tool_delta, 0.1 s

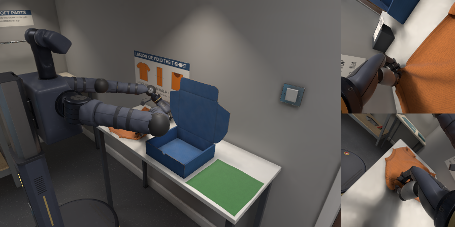R -169 714 1147, -6 100 5, -74 -8 66, 0, tips 17 45 119, 21 60 124, 4 59 123, -13 58 122, -28 60 110. L -14 713 1357, 20 95 24, -75 -1 66, 0, tips 17 -47 119, 22 -59 124, 4 -56 123, -13 -56 122, -28 -57 110. Base. Camera 1549, 1 44 90, 100 -1 0

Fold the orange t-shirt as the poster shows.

R500502504500500500500t502519491i499484494m501494498r500499500l500498500 L501505505499500500500t503483491i498518494m501506498r500501500l500500500 B500500500
